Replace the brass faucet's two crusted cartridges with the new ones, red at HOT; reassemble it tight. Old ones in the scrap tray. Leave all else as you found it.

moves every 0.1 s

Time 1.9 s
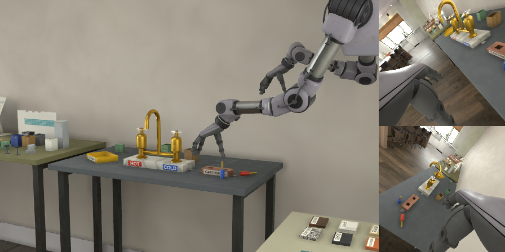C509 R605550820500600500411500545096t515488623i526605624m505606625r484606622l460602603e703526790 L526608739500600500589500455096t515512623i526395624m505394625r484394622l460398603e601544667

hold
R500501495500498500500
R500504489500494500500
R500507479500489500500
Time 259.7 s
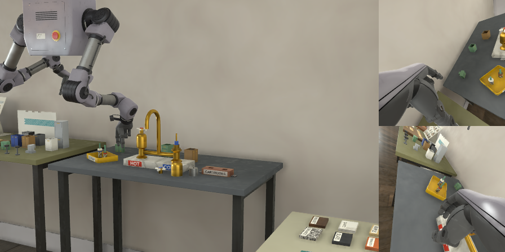C509 R417617843500600500464500593037t515520624i523573625m505573625r489540566l473538559e382545760 L333559937500600500414500448072t515512623i526395625m505456574r489460566l473462559e264540867

B536558499
B536558500
B537559500
B536556499
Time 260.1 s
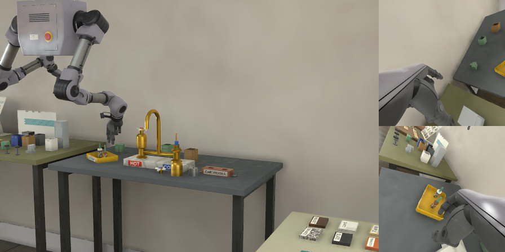C509 R401617868500600500464500593037t515520624i523573625m505573625r489540566l473538559e366545786 L317559962500600500414500448072t515512623i526395625m505456574r489460566l473462559e248540892

B534554499
B532551500
B528546500
B525540499
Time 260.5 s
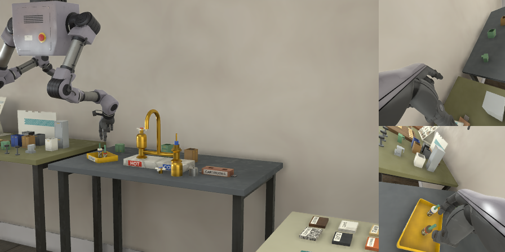C509 R388617891500600500464500593037t515520624i523573625m505573625r489540566l473538559e352545808 L304559985500600500414500448072t515512623i526395625m505456574r489460566l473462559e235540915

B522534499
B517526500
B512520500
B507512500
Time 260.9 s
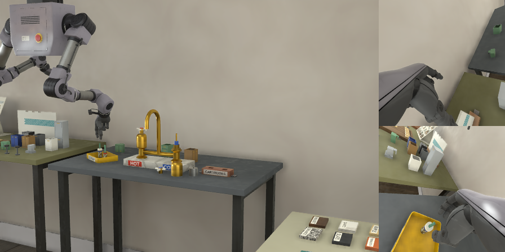C509 R380617903500600500464500593037t515520624i523573625m505573625r489540566l473538559e345545821 L297559998500600500414500449072t515512623i526395625m505456574r489460566l473462559e227540928

hold
hold
hold
hold
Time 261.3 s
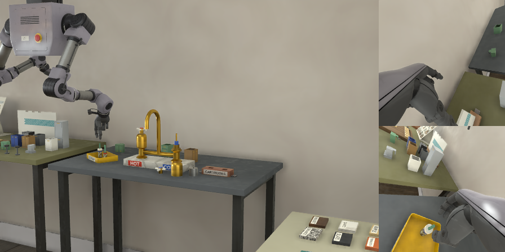C509 R380617904500600500464500593037t515520624i523573625m505573625r489540566l473538559e344545822 L296560998500600500414500449072t515512623i526395625m505456574r489460566l473462559e227540929

hold
hold
R500505501
R500511502
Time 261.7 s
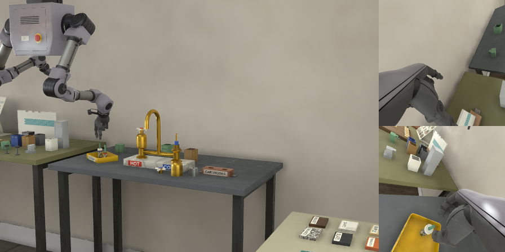C509 R380618904500600500464500593037t515520624i523573625m505573625r489540566l473538559e344545822 L296560998500600500414500449072t515512623i526395625m505456574r489460566l473462559e227540929

R499520502
R499527501
R500528501
R501524501
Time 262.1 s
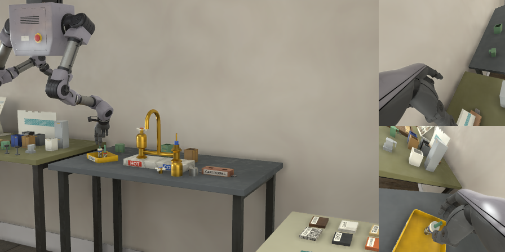C509 R379629905500600500464500593037t515520624i523573625m505573625r489540566l473538559e347547825 L296560998500600500414500449072t515512623i526395625m505456574r489460566l473462559e227540929

R500519500
R500513499
R500506499
hold
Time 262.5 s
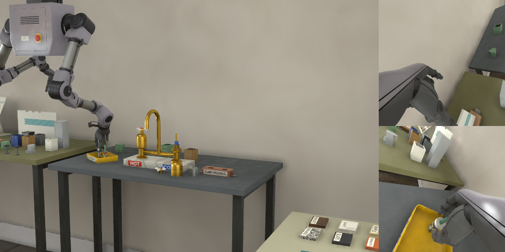C509 R380634905500600500464500593037t515520624i523573625m505573625r489540566l473538559e349548826 L296560998500600500414500449072t515512623i526395625m505456574r489460566l473462559e227540929

hold
hold
hold
R499500500
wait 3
Rt500504500i500497500m500496500
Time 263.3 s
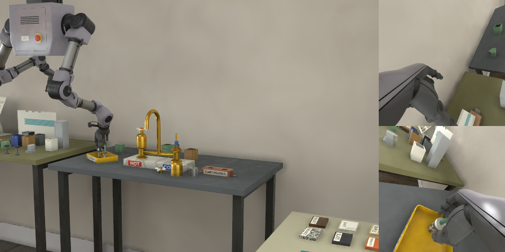C509 R379634905500600500464500593037t515521624i523573625m505573625r489540566l473538559e349548826 L296560998500600500414500449072t515512623i526395625m505456574r489460566l473462559e227540929

Rt500505500i500496500m500495500
Rt500505500i500496500m500495500
Rt500504500i500496500m500495500
Rt500504500i500496500m500495500
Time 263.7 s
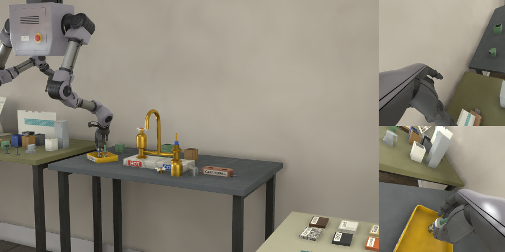C509 R379634905500600500464500593027t515526624i522568625m505567625r489540566l473538559e349548826 L296560998500600500414500449072t515512623i526395625m505456574r489460566l473462559e227540929

Rt500504500i500496500m500495500
Rt500504500i500496500m500495500
Rt500499500i500496500m500499500
Ri500496500m500500499
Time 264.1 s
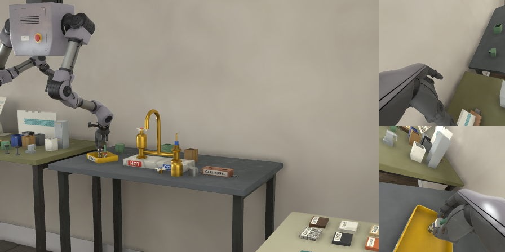C509 R379634905500600500464500593021t515527625i522563625m505564626r489540566l473538559e349548826 L296560998500600500414500449072t515512623i526395625m505456574r489460566l473462559e227540929

Ri500495500
Ri500495500
Rt500506499i500499500m500498500
Rt500510498i500499499m500496499r500500498l500500498
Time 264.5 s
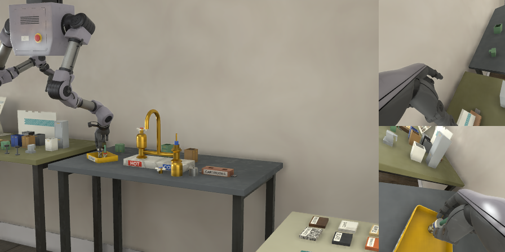C509 R379634905500600500464500593020t515527625i522561626m505563625r489540566l473538559e349548826 L296560998500600500414500449072t515512623i526395625m505456574r489460566l473462559e227540929

Rt500508498i500500499m500497499r500500497
R500497500i500498499m500497499r500500497l500500497
R500491500t501507499i500496499m500496499r500500497
R500484500t501508498m500495498r500500497l500500498
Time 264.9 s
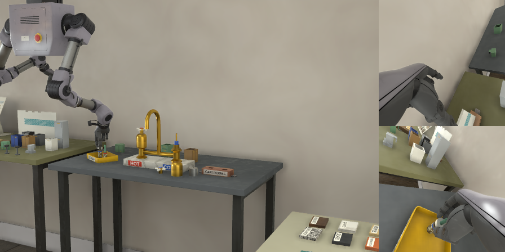C509 R379632905500600500464500593019t515528624i522561625m505563626r489540562l473538556e348548825 L296560998500600500414500449072t515512623i526395625m505456574r489460566l473462559e227540929

R500480500r500500497l500500498
R500476500m500495498r500501497l500500498
R500474499
R500477496r500501498l500501498
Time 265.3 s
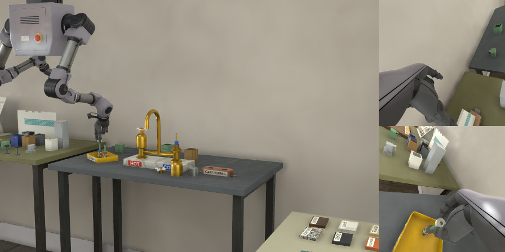C509 R379621904500600500464500593019t515528624i522561625m505563625r488541558l473538554e345546823 L296560998500600500414500449072t515512623i526395625m505456574r489460566l473462559e227540929

R500482493
R500490493r500501498l500501498
R500496497l500501499
Rr500501499
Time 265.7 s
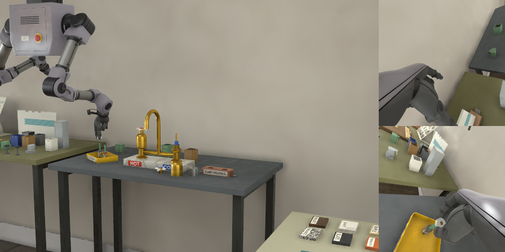C509 R379617902500600500464500593019t515528624i522561625m505563625r488542556l472539552e344544820 L296560998500600500414500449072t515512623i526395625m505456574r489460566l473462559e227540929

hold
hold
B499498500
B495492500
B491485500
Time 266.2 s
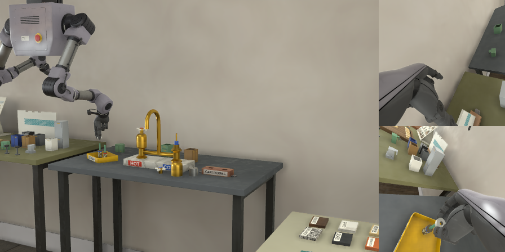C509 R380617901500600500464500593019t515528624i522561625m505563625r488542556l472540552e345544819 L297559998500600500414500449072t515512623i526395625m505456574r489460566l473462559e227540928

B486477500
B481469500
B477462500
B474456500
